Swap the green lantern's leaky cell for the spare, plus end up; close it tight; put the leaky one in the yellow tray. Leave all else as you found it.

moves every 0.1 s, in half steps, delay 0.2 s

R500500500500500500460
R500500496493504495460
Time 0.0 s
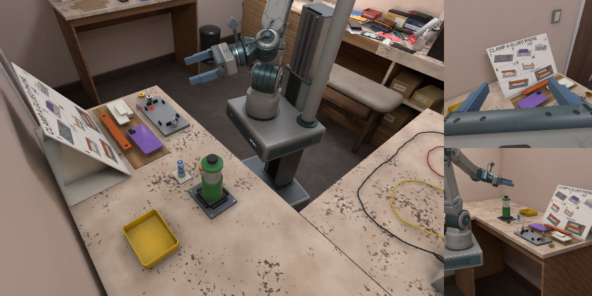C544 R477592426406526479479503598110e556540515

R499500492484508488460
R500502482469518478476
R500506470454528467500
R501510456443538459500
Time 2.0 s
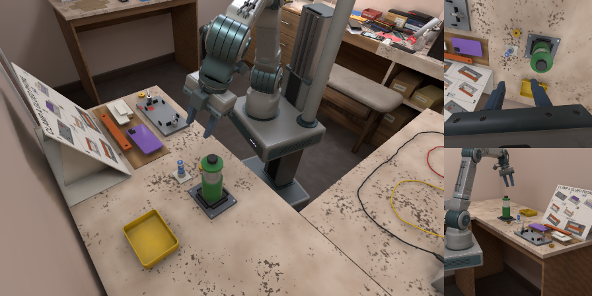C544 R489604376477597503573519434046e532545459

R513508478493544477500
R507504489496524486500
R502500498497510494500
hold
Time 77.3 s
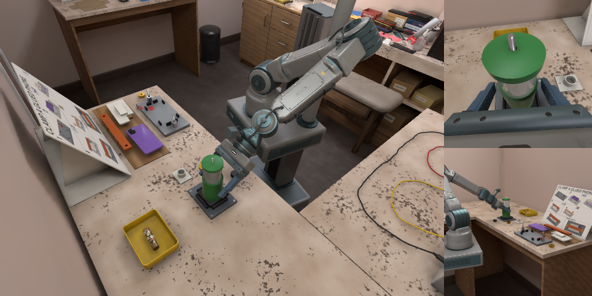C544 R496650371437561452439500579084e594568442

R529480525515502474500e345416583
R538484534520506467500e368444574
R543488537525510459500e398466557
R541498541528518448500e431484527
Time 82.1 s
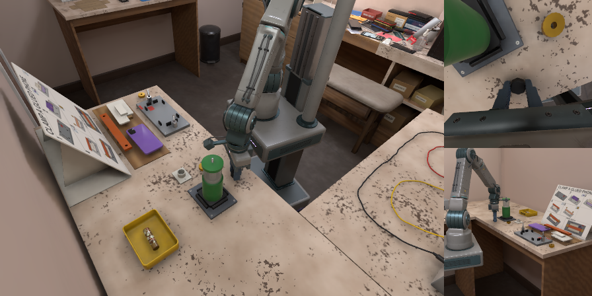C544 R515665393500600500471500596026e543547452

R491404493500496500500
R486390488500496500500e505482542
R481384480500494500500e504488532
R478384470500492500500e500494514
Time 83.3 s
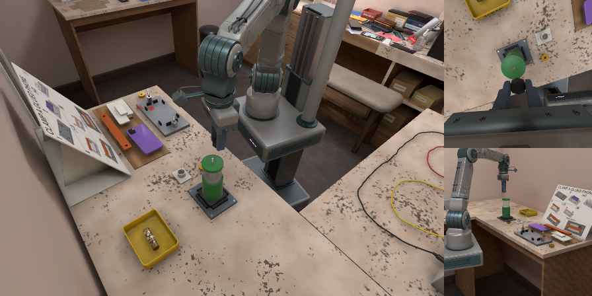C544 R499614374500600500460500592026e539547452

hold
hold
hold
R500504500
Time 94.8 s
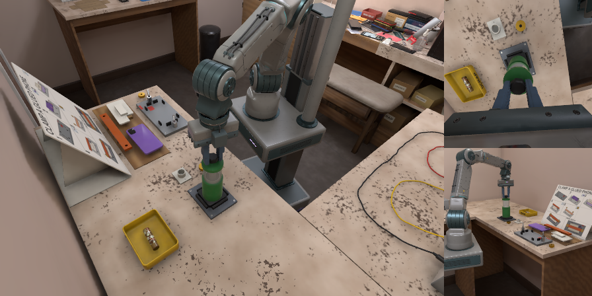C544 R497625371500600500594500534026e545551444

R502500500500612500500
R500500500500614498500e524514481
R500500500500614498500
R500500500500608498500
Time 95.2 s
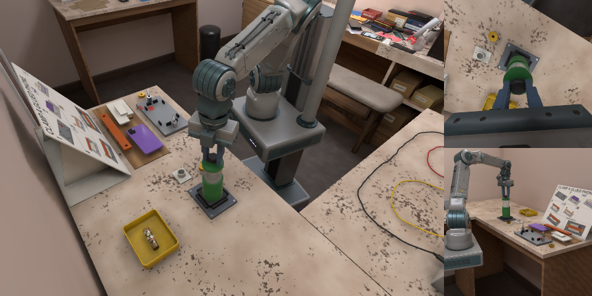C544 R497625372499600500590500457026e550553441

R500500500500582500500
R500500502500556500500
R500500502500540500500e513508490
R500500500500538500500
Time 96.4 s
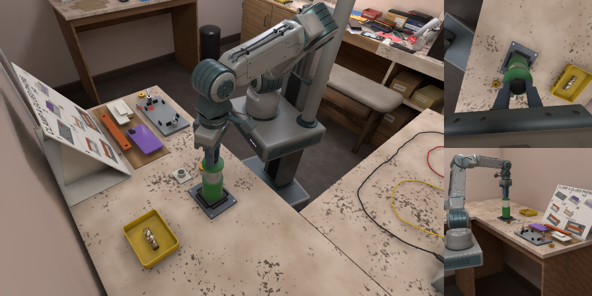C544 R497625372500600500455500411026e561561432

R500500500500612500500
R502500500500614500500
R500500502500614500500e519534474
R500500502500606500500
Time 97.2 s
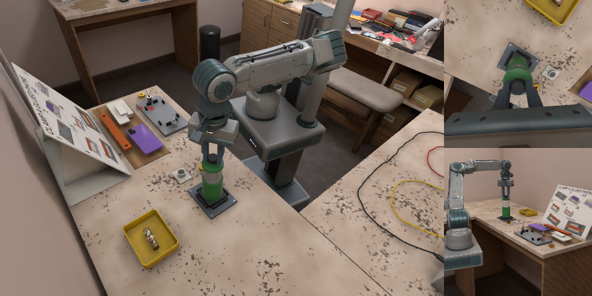C544 R497625371500600500404500529026e568573423

R500500500500496500514
R500500500500478500500
R500500500500452500500e493490507
R500500502502422500500
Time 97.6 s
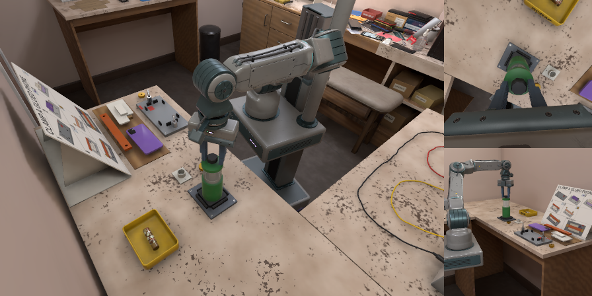C544 R497625371500600500404500527040e569573423

R498500502502400500500
R498498500500390500500
R500498500500388500500e481468526
R500498500500388500500
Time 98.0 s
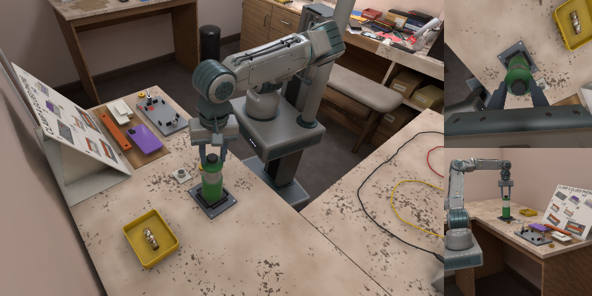C544 R497626372500600501405500470040e566569426

R500500500500388500500
R498498502500388500500e477474525
R500498502500388500500
R500500500500388500500
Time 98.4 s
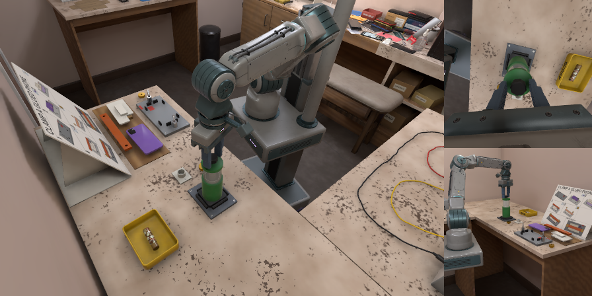C544 R497625372500600500454500411040e561562431

R500498500500386500500e474478521
R500498500500386500500
R502500500500388500500
R498500502500388500500
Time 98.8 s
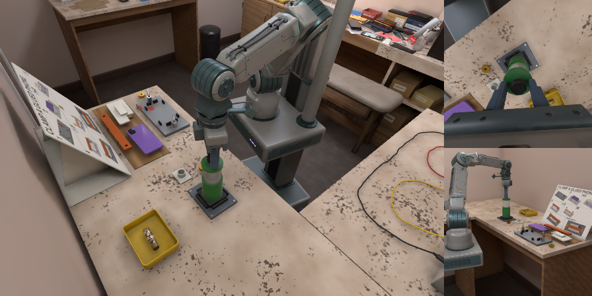C544 R497625372500600500532500405040e556557436

R498498502500388502500e478488517
R500498500500388502500
R500500498500388500500
R498500500500388500500
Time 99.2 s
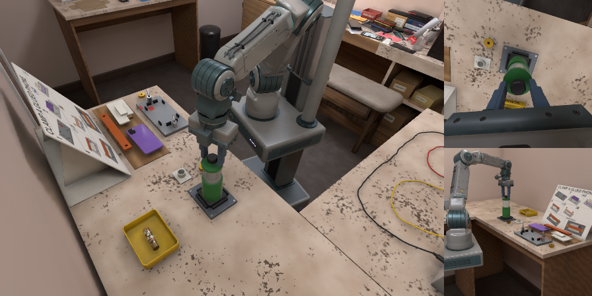C544 R497625372500600500590500456040e551554440

R500500500500388500500e481492512
R502498502500388502500
R500498500500388502500
R498498500500386500500
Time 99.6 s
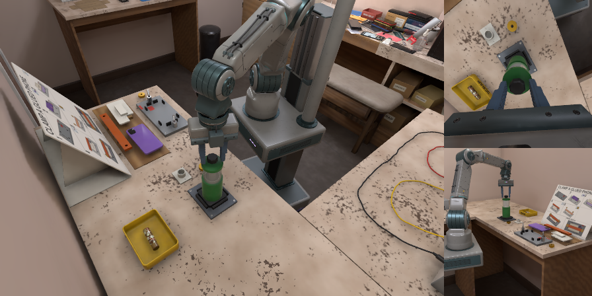C544 R497625372500600500594500533040e546552444

R498500500502386500500e483496508
R500500500500388500500
R502500500500388500500
R500498502500388500500
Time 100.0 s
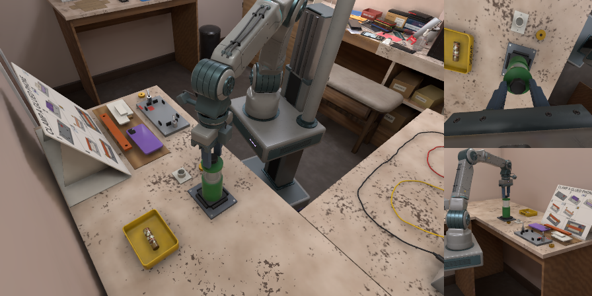C544 R497625372500600500542500591040e542551446

R498498500500394500500
R500500500500432500500e494498503
R500500500500472500500
hold
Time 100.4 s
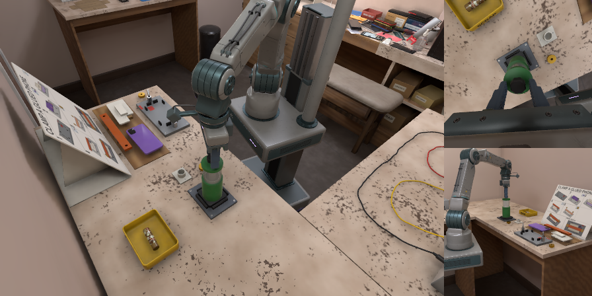C544 R497625372500600500469500595040e538550448

hold
hold
hold
R500500500500524500460
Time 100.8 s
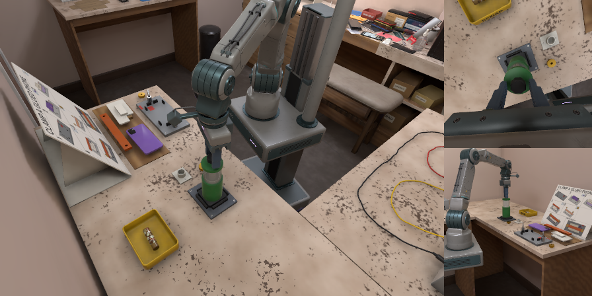C544 R497625372500600500464500593040e538550448

R500500502500550500500
R500500502500580500500
R500500500500600500500
R500500500500610500500e521506487
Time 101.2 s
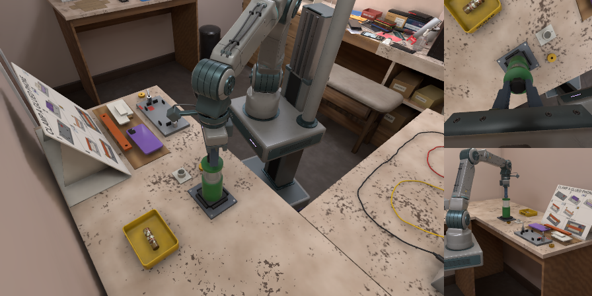C544 R497625372500600500486500599027e539550447

R500500500500612500500
R500500502500612500500
R500500502500612500500
R500500502500614500500e522508485
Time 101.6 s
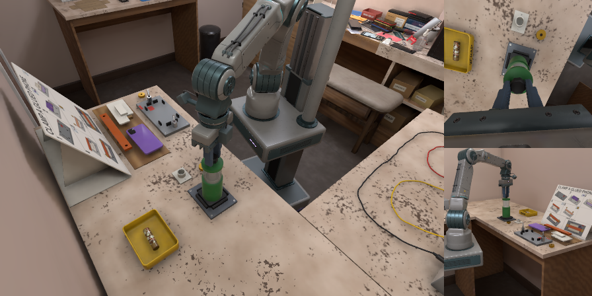C544 R497625371500600500559500581027e542550446

R500500500500608500500
R500500500500584500500
R500500500500556498500
R500500502500540498500
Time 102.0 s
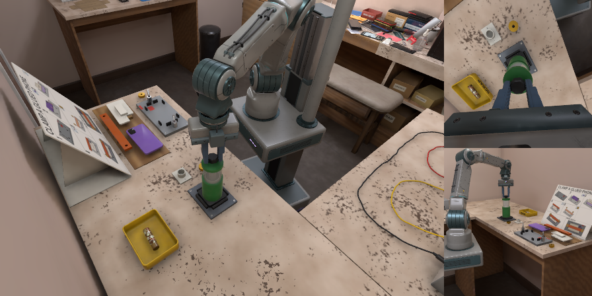C544 R497625371499600500598501518027e546552444

R502500502500538500500
R502500502500538500500e513506492
R500500500500542498500
R500500500500566498500
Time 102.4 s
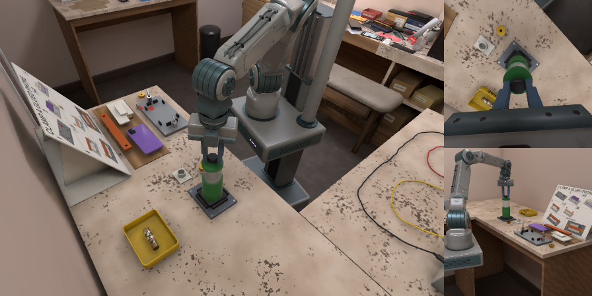C544 R497625372499600500599501487027e548552443

R500500500500588498500
R502500502500580500500
R502500500500556500500e517508488
R500500500500540498500
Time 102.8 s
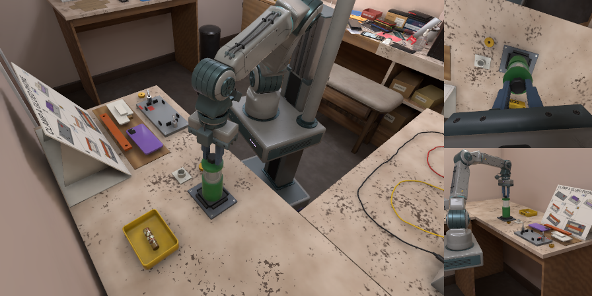C544 R497625372500600500581500442027e551554441

R500500500500536498500
R500500500500536500500
R502500502498542500500
R502500502498568500500
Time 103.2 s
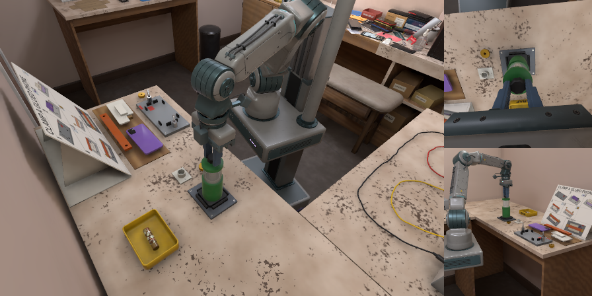C544 R497625372500600500561500421027e553555438

R500500500500594498500e524518479
R500500500500608498500
R500500500500612500500
R502500500500612500500e529526476
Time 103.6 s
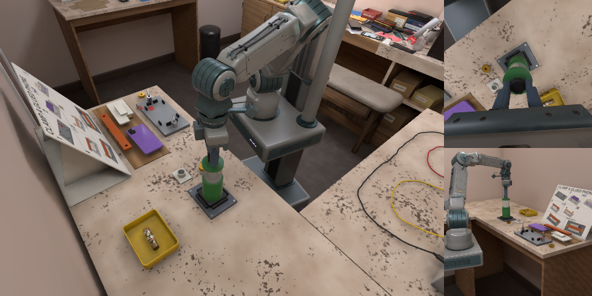C544 R497625372500600500513500401027e556557437

R500502500500612500500
R500502500500612500500
R500502500500614500500e525530475
R500502500500614500500
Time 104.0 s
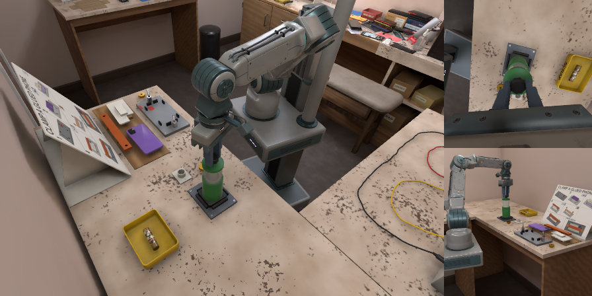C544 R497625372500600500438500421027e562562431

R500500500500612500500
R500500502500612500500e523536473
R502500502500606500500
R502500500502568500500
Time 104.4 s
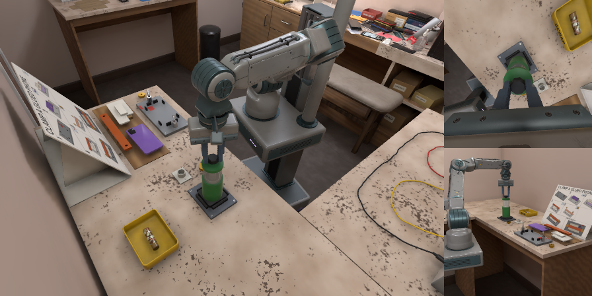C544 R497625371500600500401500489027e566568426

R500500500502528500500
hold
R500500502
R500500502500496500514
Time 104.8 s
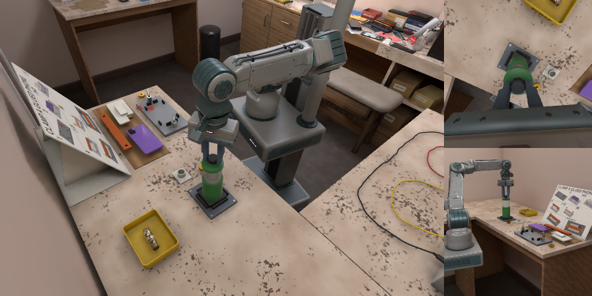C544 R497625371500600500404500529027e568573423

R500500502500476500500
R500500500500452500500
R498500502500422500500
R498500500500400500500e484474520
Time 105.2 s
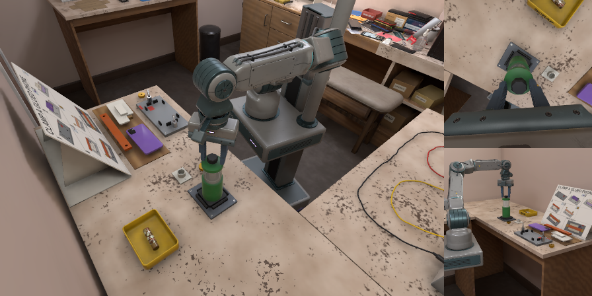C544 R497625371500600500402500519041e568572423

R500500502502390500500
R500500500502388500500
R500498500500388500500
R498498500498388500500e479472525
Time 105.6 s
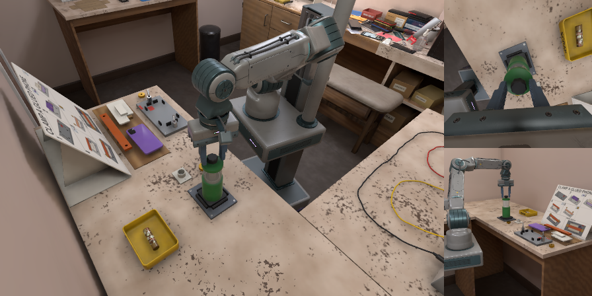C544 R497625372500600501412500452041e565567427

R500500500500388500500
R500500500500386500500
R498498500500386500500
R500498502500388500500e477480523
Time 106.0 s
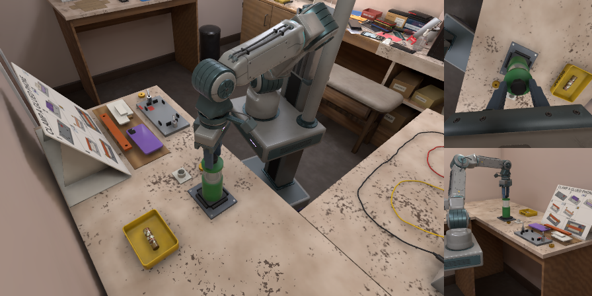C544 R497625371500600500473500404041e561561432

R500500500500388502500
R500502500500388500500
R498500502500388500500
R500500502500388500500e478486517
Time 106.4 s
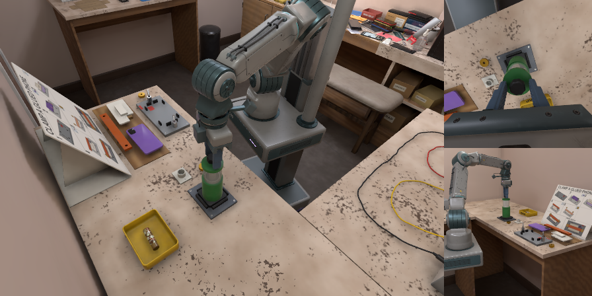C544 R497625371500600500550500413041e555556437

R502500500500388502500
R500500500500388502500
R498498500502388500500
R500498500502388500500e479492511
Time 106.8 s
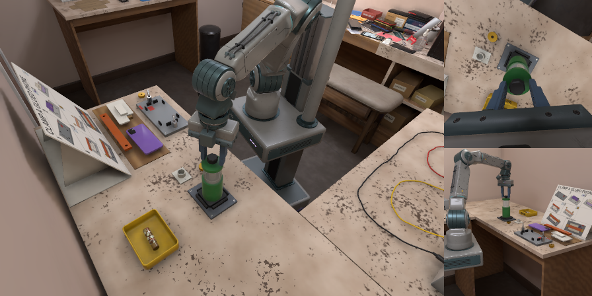C544 R497625371500600500597500474041e550553441

R500500500500386500500
R500500500500386500500
R498498502500388500500e481496512
R500500500500388500500
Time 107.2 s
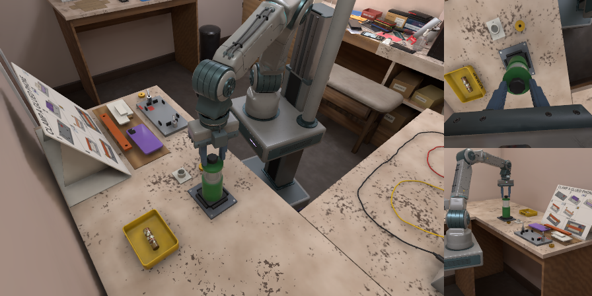C544 R497625372500600500586500552041e545551444

R502500500500388500500
R498500500500388500500
R500500500500388500500e487496508
R500500500500394500500
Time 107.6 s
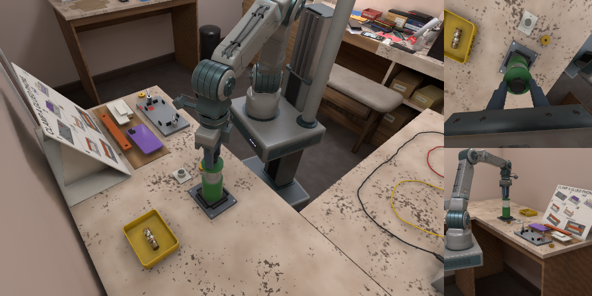C544 R497625372500600500524500597041e541550446

R500500500500432500500
R498500502500472500500
hold
hold
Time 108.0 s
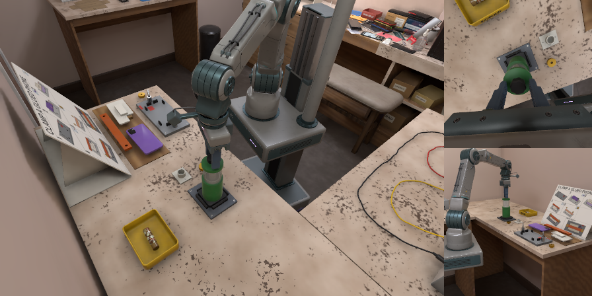C544 R497625372500600500465500594041e538550448

R500500500500524500460
R500500500500550500500
R500500500500580500500
R500500500500600500500e519504492
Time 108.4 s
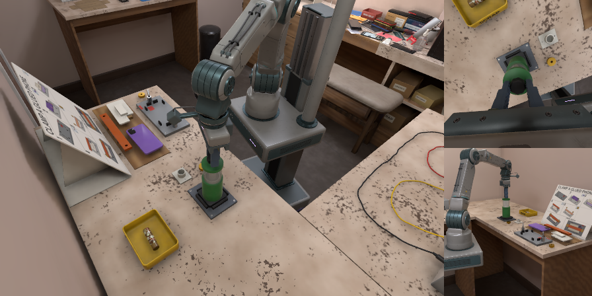C544 R497625372500600500474500597027e538550448

R500500500500610500500
R500500500500612500500
R500500500498614500500
R500500502498614500500e525504489
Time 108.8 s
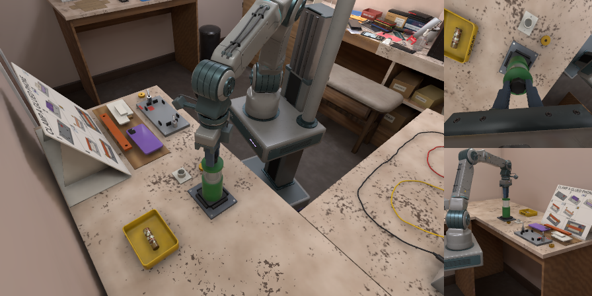C544 R497625371500600500542500591027e541550446

R500500500500612500500
R500500500500608500500
R500500500500584500500
R500500502500556500500
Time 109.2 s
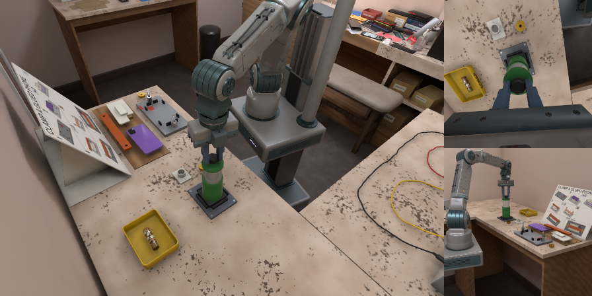C544 R497625371500600500594500534027e545551444

R500500500500540500500
R500500502500538500500
R500500502500538500500e513506492
R500500502500542500500
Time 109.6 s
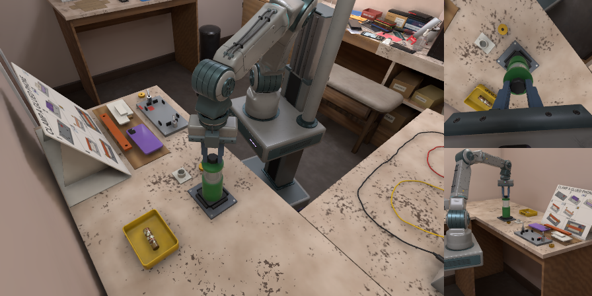C544 R497625371500600500600500494027e547552443

R500500500500566500500
R500500500500592500500
R500500500500608500500e526514481
R500500500500612500500
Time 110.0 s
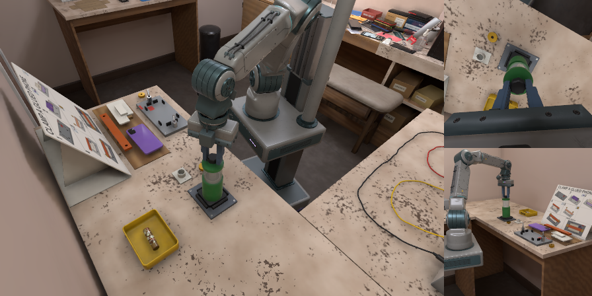C544 R497625372500600500590500456027e550553441

R502500500500614500500
R502500502500614500500e528520479
R500500502500612500500
R500500500500612500500
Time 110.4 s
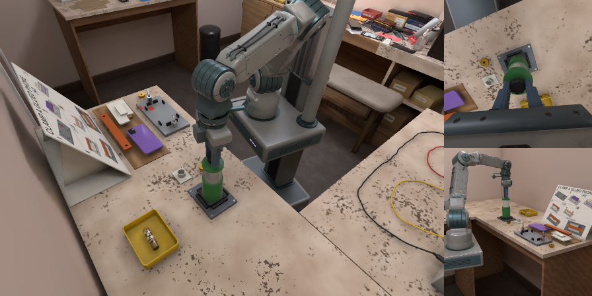C544 R497625371500600500532500405027e555556437

R500500500500612498500e527526473
R500500502500612500500
R502500502500612500500
R500500502500614500500
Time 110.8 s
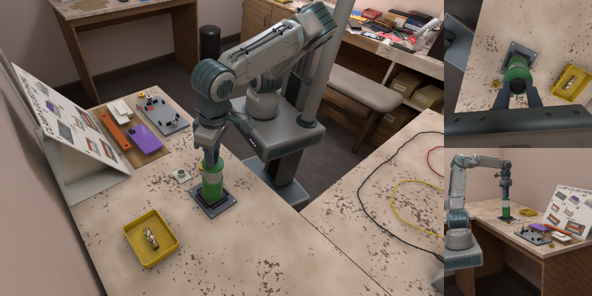C544 R497625372500600500455500411027e560561433

R500500500500614500500e523534471
R500500500500612500500
R502500500500612500500
R502500502500606500500e517534474
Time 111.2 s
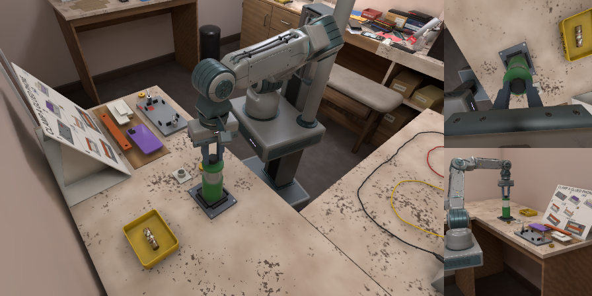C544 R497625371500600500405500470027e565566428

R500500502500568500500
R500500502500528498500
hold
hold
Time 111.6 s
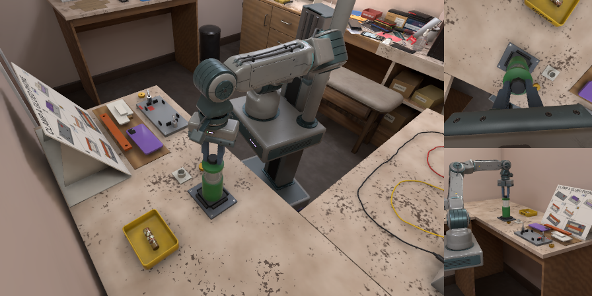C544 R497625371499600500404499529027e569573423

R502500500
R502500500502496500513
R500500500502476500500
R500500500500452500500
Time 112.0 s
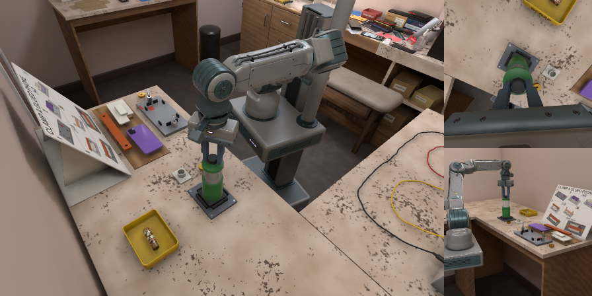C544 R497625372500600500404500529027e569573423

R498500502500422500500e488478516
R500500502500400500500
R500500500502390500500
R498498500500388500500
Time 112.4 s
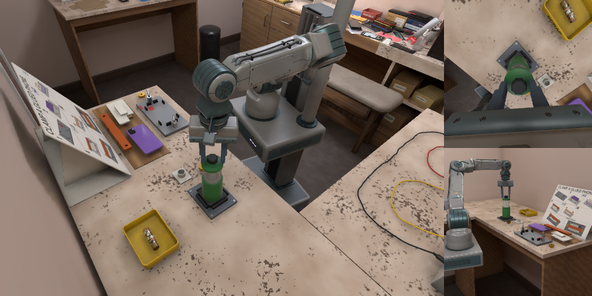C544 R497626372500600500401500489040e567570425

R498498500500388500500e479470525
R500498502500388500500
R500500500500388500500
R500500500500386500500e475476523
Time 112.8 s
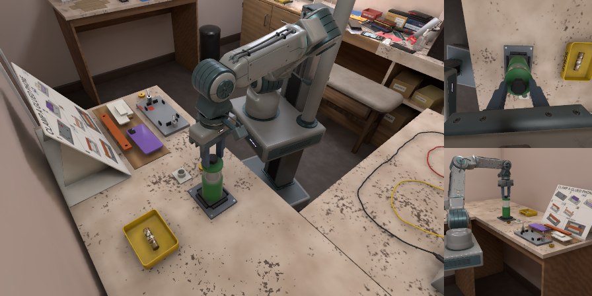C544 R497625372500600500437500422040e563563430

R498500500500386500500
R500500500500388500500
R500498502500388500500
R500498502500388502500e478484519
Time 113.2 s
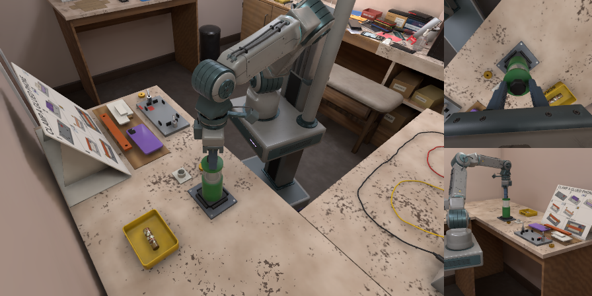C544 R497626371500600500513500401040e558558435

R500500500500388502500
R500500500502388500500
R498500500502388500500
R500500500500388500500e478490515
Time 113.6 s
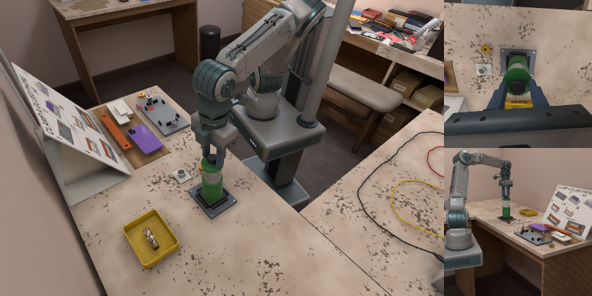C544 R497625372500600500579500439040e552555439

R502500500500388500500
R500498500500386500500
R498498500500386500500e479492513
R500500500500388500500
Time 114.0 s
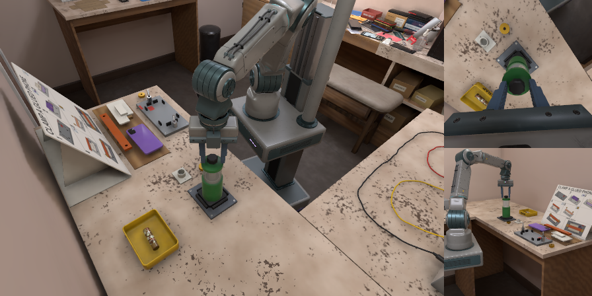C544 R497625372500600500599500514040e547552443

R502500500500388500500
R500500500500388500500
R498500502500388500500e485496510
R500500500500388500500
